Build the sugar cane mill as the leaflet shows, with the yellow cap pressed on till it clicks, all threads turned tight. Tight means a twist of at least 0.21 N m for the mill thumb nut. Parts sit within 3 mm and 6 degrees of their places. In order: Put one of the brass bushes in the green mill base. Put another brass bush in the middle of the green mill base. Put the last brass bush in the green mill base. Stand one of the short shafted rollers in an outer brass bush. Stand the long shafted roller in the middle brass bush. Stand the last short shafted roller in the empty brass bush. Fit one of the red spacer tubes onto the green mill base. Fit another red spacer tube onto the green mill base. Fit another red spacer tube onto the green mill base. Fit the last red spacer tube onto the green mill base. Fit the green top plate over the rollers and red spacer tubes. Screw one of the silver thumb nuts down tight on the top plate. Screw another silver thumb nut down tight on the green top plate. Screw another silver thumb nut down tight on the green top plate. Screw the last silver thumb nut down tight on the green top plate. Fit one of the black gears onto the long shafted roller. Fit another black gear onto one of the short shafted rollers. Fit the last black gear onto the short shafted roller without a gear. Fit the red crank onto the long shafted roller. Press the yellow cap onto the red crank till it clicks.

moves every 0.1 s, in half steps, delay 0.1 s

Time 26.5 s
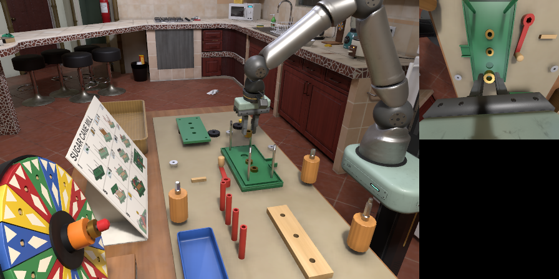C527 R534619495496599512407500463024e610511497

R499582504502484502500
R500558500500490502500
R502530498
hold
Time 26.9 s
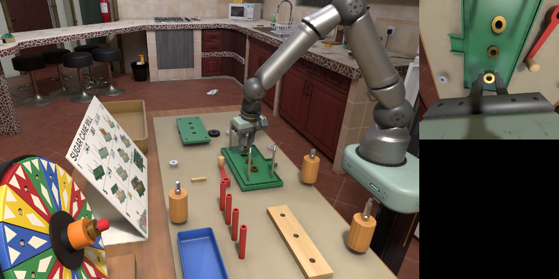C527 R534635496494599512412500453024e603515498

R500500500
hold
hold
hold
R500504500
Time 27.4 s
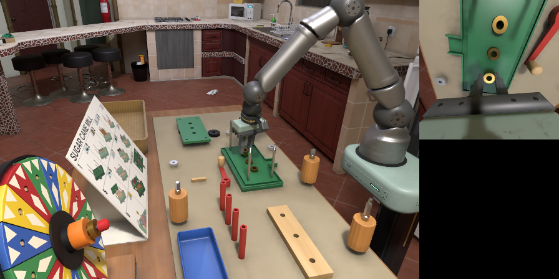C527 R534635496493599512412500453024e603515498

R500508500
R500510500
R500508500
R500504500498498498500
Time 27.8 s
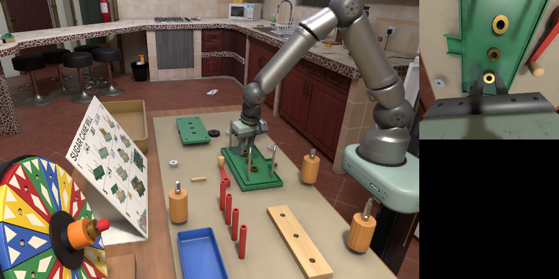C527 R534637496493599512412500453024e602516498

R500502498496498497500
R500502500487500494500
R498504500481500492500
R499506504485500492500
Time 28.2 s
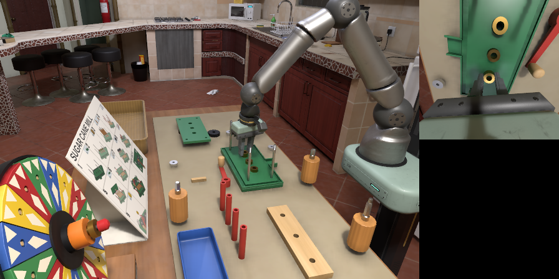C527 R534638496498600504412500452024e600517503

R500506502493500495500
R500504500498500498500
hold
R500500500
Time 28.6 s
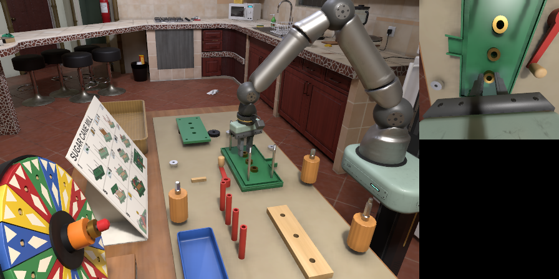C527 R534639496500600500412500452024e599518505

hold
R500500500500500500509
R500502500504500503500
R500502500509508505500
R500502500506538503509
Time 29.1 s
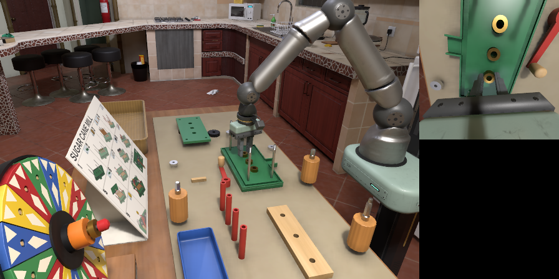C527 R534639496498600503412500453025e599518503

R500500500502570500500
R500500500502586500500
R500500500502590500500
R500500500500588500500
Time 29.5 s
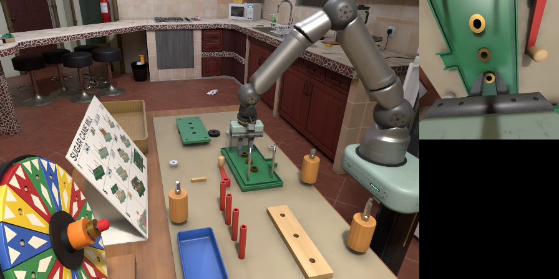C527 R534639496500600505400500504025e598518497

R500500500500588500500
R500500500500588500500
R500500500500582500500
R500500500500552500500
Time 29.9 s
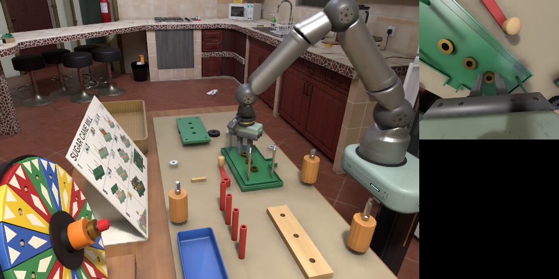C527 R534639496503600504424500566025e597518492

R500500500
R500500500500502500500
hold
R500500500500500500490
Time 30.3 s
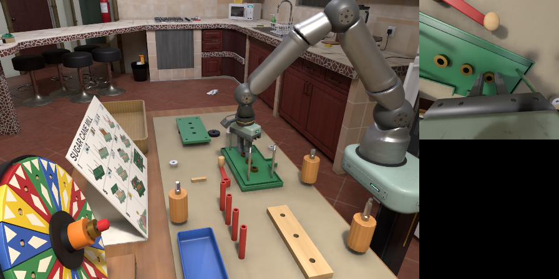C527 R534639496504600503435500576024e597518492

hold
hold
hold
R500500500500504500500
R500500500500518500500
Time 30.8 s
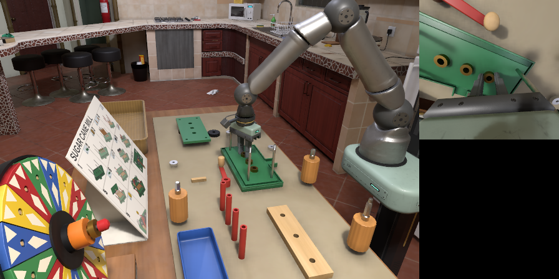C527 R534639496504600503436500577024e597518492

R500502500500532500500
R500504500500524500500
hold
R500498500
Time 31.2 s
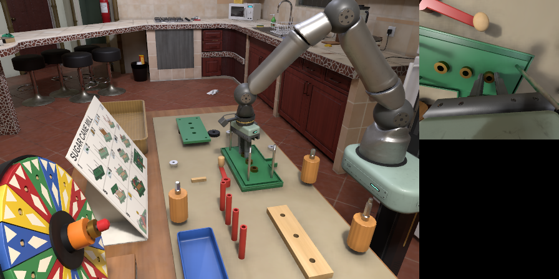C527 R534639496504600503448500585024e597519491

R500494500500502500500
hold
R500492502
hold
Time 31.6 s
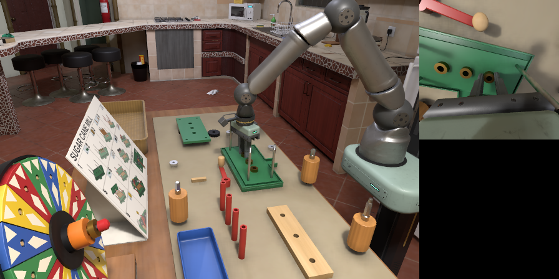C527 R534639496504600503448500586023e597518491

hold
R500494500500500500513
hold
hold
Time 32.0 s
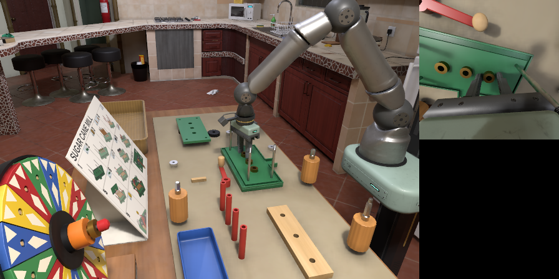C527 R534638496504600502448500586036e597518491

hold
hold
hold
R511482491
R528460480500502500509
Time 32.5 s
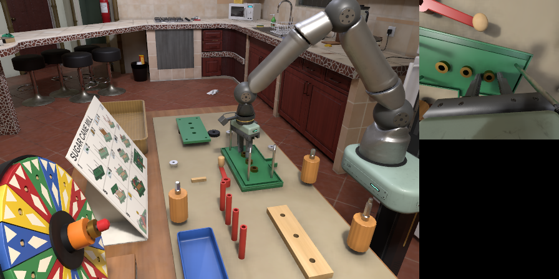C527 R534638496504600502448500586036e599517491

R552442463500506502500
R572434446498506502509
R581430439498506502500
R583430439500508500508
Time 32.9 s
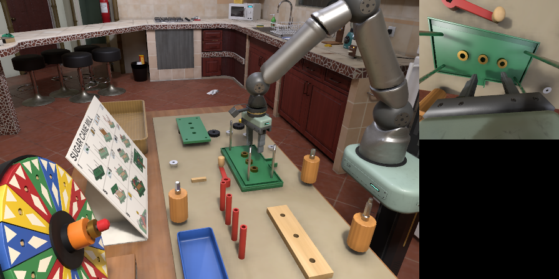C527 R547625487503600502452500588053e617507487

R583430439500508500500
R583430439498508500507
R583430439498508500500
R583434439498508500506
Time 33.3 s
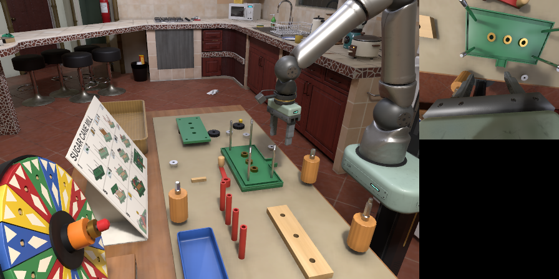C527 R565609474501600501457500590068e641500487

R577448444498508500500
R566470451498508500500
R546502464500506500500
R524524481500504500500
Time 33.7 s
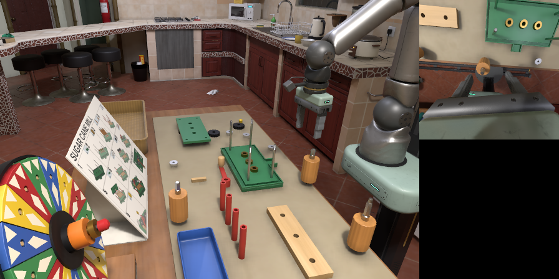C527 R581601461500600500463500593074e655499490

R509522493
hold
hold
hold
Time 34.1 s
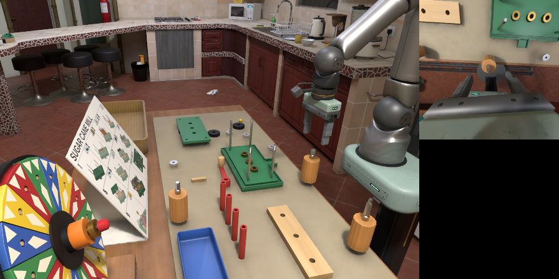C527 R583604461500600500464500593074e655499489

R500526500
R500556500
R500582498
R502594500
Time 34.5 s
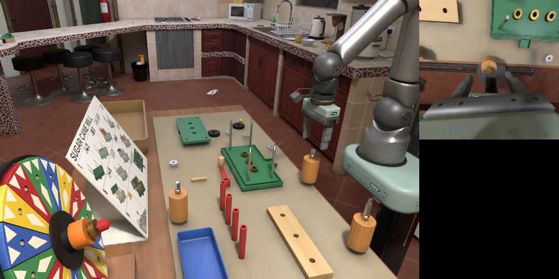C527 R582612460500600500464500593074e647499487

R502580500
R500556500500500502481
R500530500
R500514500
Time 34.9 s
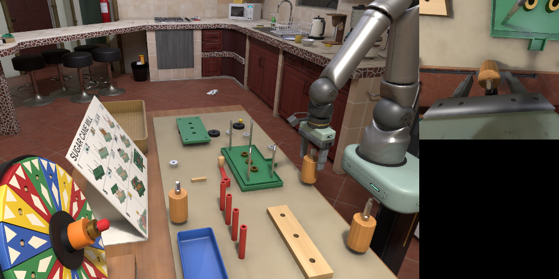C527 R583628460500600500464500593055e637501484

hold
hold
R500498500500500500460
R500498500500500500460
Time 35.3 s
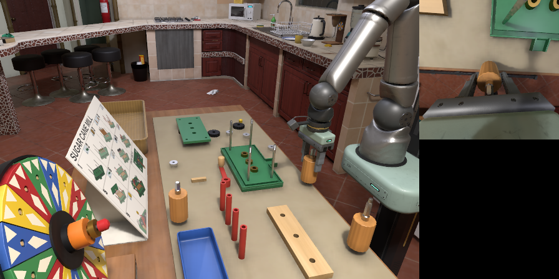C527 R583628460500600500464499593049e637501484

R500500500500500500490
R500500500500500500490
R500500500500500500490
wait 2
R500472500500498500500
R498440500500496500500
R484414504500494500500
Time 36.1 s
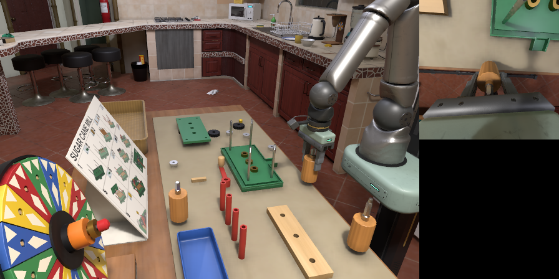C527 R583624460500600500463500593049e642500485

R467402508500490500500
R441404514500488500500
R422412518500486500500
R406422522500486500500
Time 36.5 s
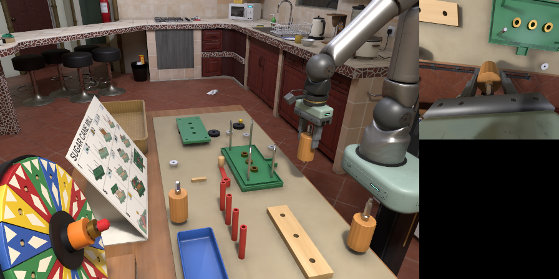C527 R571602463500600500454500589049e646499487

R404426524500484500500
R404430524500484500500
R408440522500486500500
R420470520500486502500
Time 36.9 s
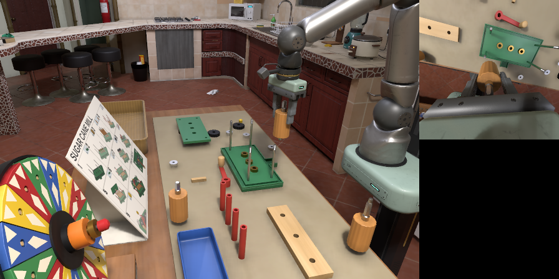C527 R552588468501600500445500584049e634501486

R436506516500486502500
R459552509500488500500
R478588505500490500500
R494608501500490502500
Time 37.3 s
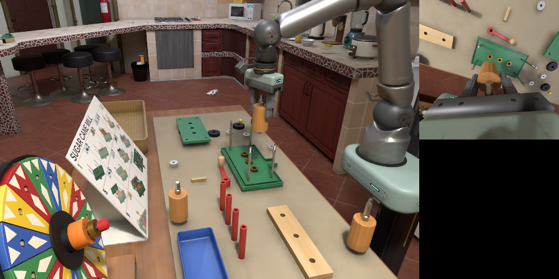C527 R540594471501600500437500578049e622505485

R500610498500492502500
R502590500500494500500
R502564500
R502530500
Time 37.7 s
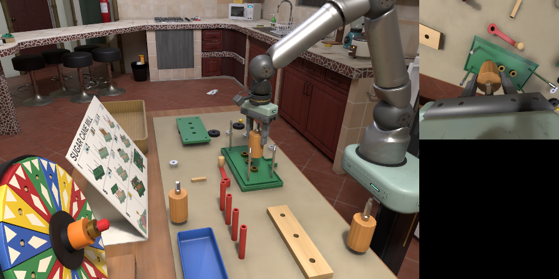C527 R539615471500600500433500574049e614508484

R502508500
hold
hold
hold
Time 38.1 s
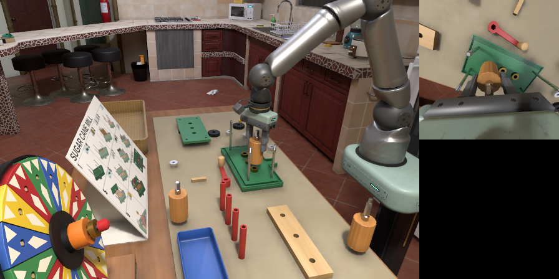C527 R540618471500600500433500574049e614509484

R500506500500498500500
R500514500500496500500
R500518500
R500520500
R500520500
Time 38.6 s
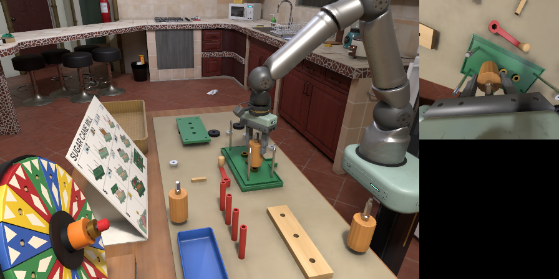C527 R540621471500600500432500573049e611510483

R500518500
hold
R500502500
hold
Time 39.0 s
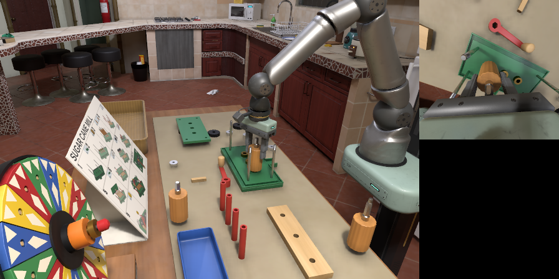C527 R540624471500600500432500573049e610510483

hold
R500500500500500500515
hold
hold
hold
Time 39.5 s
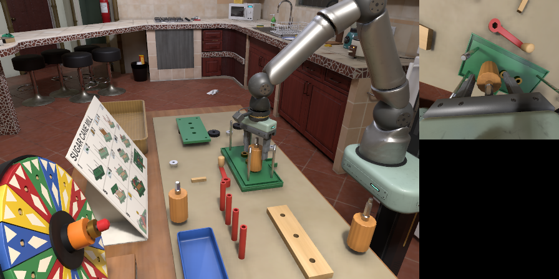C527 R540624471500600500432500573064e610510483

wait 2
R500474500
R500444500500498500500
R503422496500494500500
R510418485500492500500
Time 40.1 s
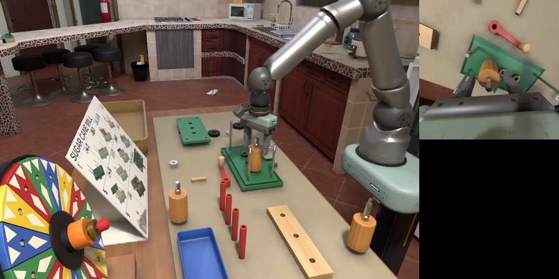C527 R540616471500600500431500572064e616508484

R527430458500492500500
R546452432500490500503
R559474412500490500500
R564490403500490498500
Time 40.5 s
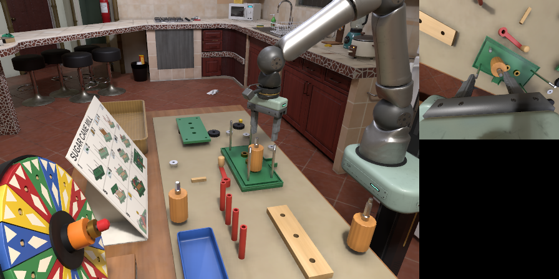C527 R547603460499600500426499567067e626504483

R566498399500488498500
R565500397500488500503
R568498399500490500500
R568498399500490500500
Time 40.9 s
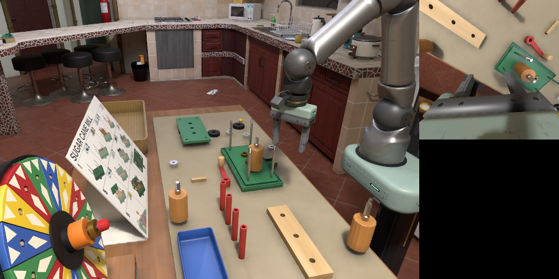C527 R562602437499600500421499561070e631503479

R566500399498488498500
R566500399498488498503
R566500401500490500500
R568500401500490500500
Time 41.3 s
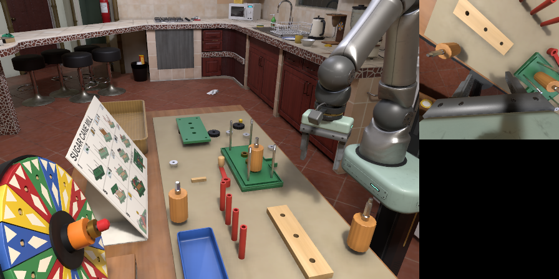C527 R576602415500600500416500554073e632503473

R564500401500490500500
R560502406500490500503
R549508427498492498500
R532512452498494498500
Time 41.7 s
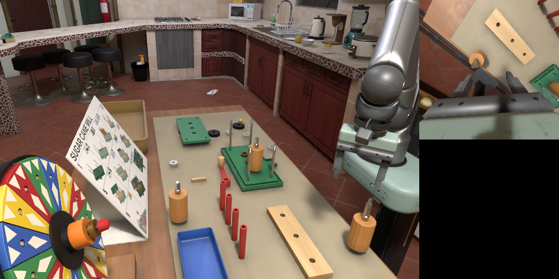C527 R590602394500600501412499547076e630506465

R515510476500496500500
hold
hold
hold
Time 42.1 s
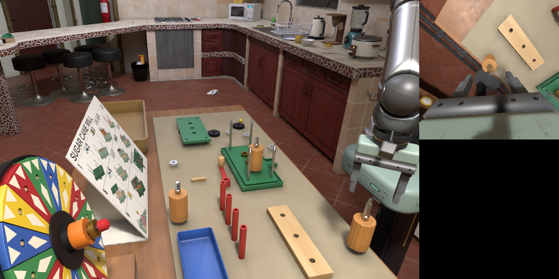C527 R593604389500600501411500545076e629507463

hold
R498522500
R498548500
R498572498
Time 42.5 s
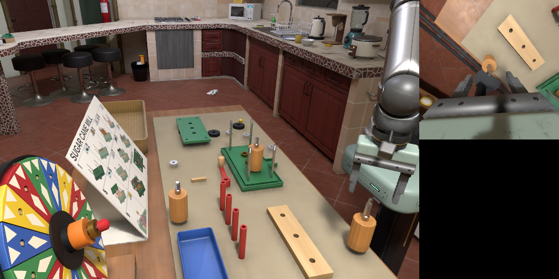C527 R593607390500600500411500546076e627508461

R498582500
R498572500
R500550500498500500479
R500528500
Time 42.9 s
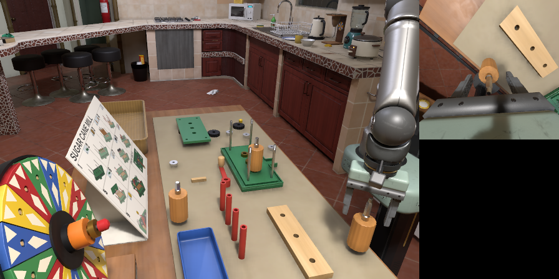C527 R593623389500600500411500545076e622512456

R500512500
hold
hold
R500500500500500500460
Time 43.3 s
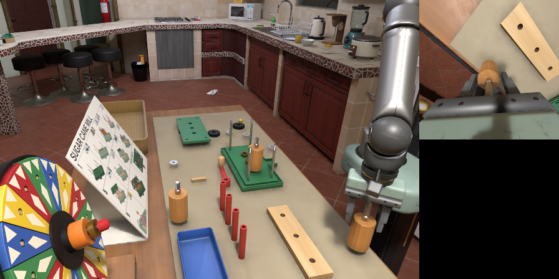C527 R593626389500600500411500545055e622512455

R500500500500500500460
R500500500500500500490
R500500500500500500490
R500500500500500500490
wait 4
R500474502
R497448506
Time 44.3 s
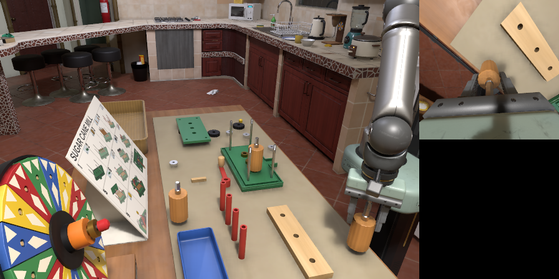C527 R593625390500600500411500545049e622511456

R482436531500496500500
R463438557500492500500
R450442581500488500500
R444448596500486500500
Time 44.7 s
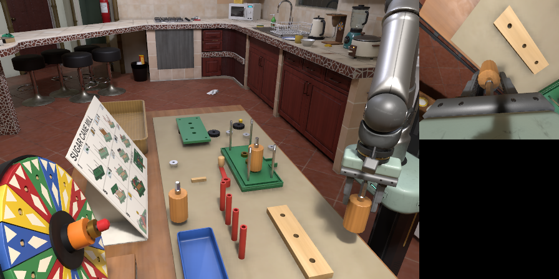C527 R587612398500600500409500542049e627506467

R440454600500486500500
R440454600500486500500
R440454600502486500500
R440454600502486502500
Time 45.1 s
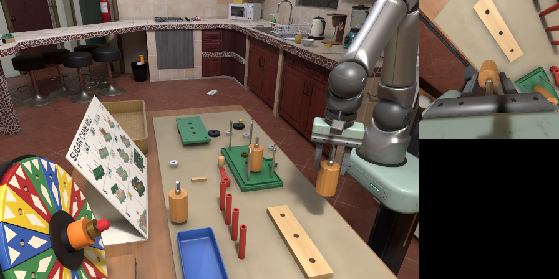C527 R575602420500600499405501531049e633502478

R438454601500486502500
R440454600500484500500
R440456600500484500500
R440456600500486500500
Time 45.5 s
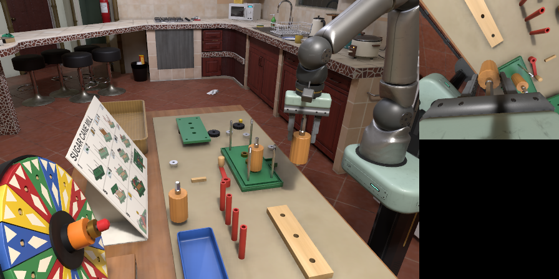C527 R561592443500600500402500520049e636501484

R441456602500486500500
R438456601500486500500
R438458601500486502500
R440464600502486502500
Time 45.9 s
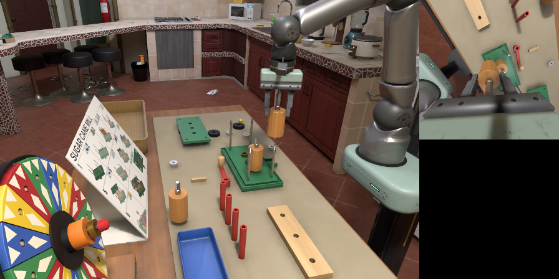C527 R548582465500600499400500510049e632502487

R449492587502488500500
R460526568500490500500
R473568544500494500500
R487598522500496500500
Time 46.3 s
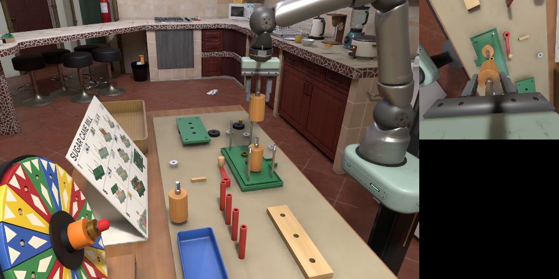C527 R538584483500600500400500501049e624504490

R495616507
R500614502
R502592500
R502564498
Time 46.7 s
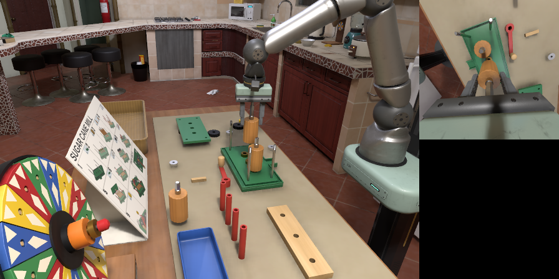C527 R536609485500600500400500500049e615508490

R502532498
hold
hold
hold
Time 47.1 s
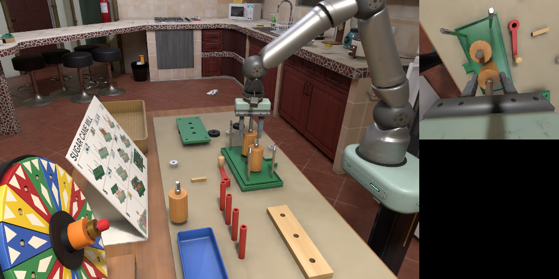C527 R536615485500600500400500500049e613509490

hold
R501506496500502500500
R501516492
R501520494
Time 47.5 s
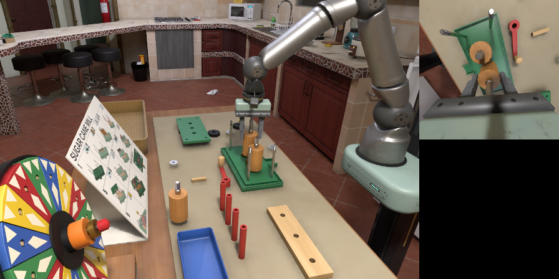C527 R537617484500600500400500501049e612509490

R502520498
R500520500
R500518500
hold
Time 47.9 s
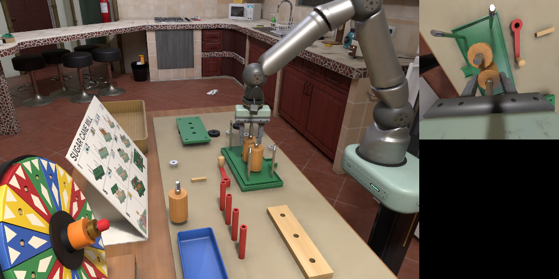C527 R537621484500600500400500501049e610510490

hold
R500500500
hold
R500500500500500500515
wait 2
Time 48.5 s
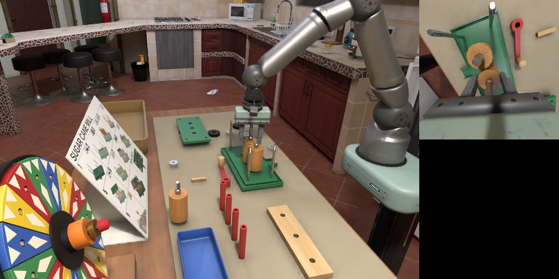C527 R537622484500600500400500501062e610510490

hold
hold
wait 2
R500472500498502500500
R500444498496506501500
